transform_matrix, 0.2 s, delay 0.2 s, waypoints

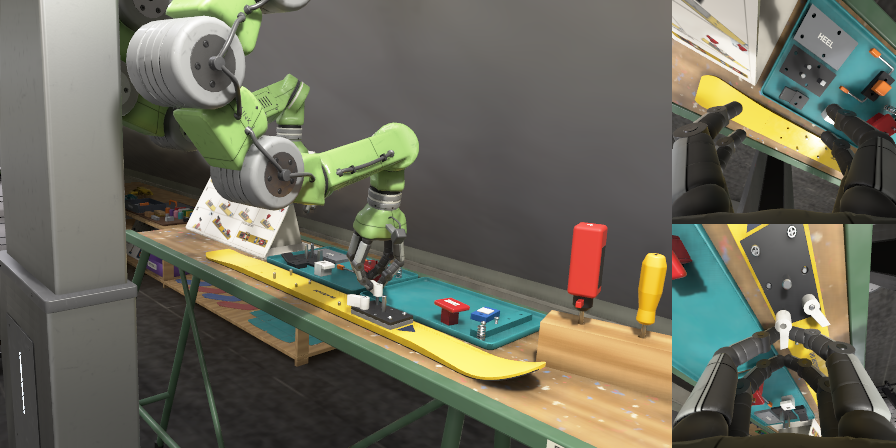R 402 -107 927, 6 19 -98, -94 35 1, 5, tips 19 -10 146, 18 11 146, -18 5 145, -18 -6 145. L 469 251 1010, 0 0 -100, 49 -87 0, 94, tips 18 55 147, 18 -55 147, -18 -55 147, -18 55 147. Base. Camera -359 -856 1249, 65 73 -20, 75 -66 4
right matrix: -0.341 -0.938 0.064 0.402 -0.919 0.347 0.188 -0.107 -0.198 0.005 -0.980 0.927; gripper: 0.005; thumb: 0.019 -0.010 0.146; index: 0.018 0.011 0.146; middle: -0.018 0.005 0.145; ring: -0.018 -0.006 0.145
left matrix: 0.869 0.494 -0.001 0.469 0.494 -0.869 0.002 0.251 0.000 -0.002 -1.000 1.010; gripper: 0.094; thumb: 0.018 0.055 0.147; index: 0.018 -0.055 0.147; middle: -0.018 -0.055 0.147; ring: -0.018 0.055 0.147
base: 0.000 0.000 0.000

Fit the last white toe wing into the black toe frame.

right matrix: -0.325 -0.943 0.065 0.401 -0.923 0.332 0.194 -0.107 -0.205 0.003 -0.979 0.917; gripper: 0.000; thumb: 0.019 0.001 0.141; index: 0.018 -0.004 0.139; middle: -0.018 -0.008 0.138; ring: -0.018 0.008 0.138
left matrix: 0.871 0.491 0.001 0.469 0.491 -0.871 0.002 0.252 0.002 -0.001 -1.000 1.010; thumb: 0.018 0.055 0.146
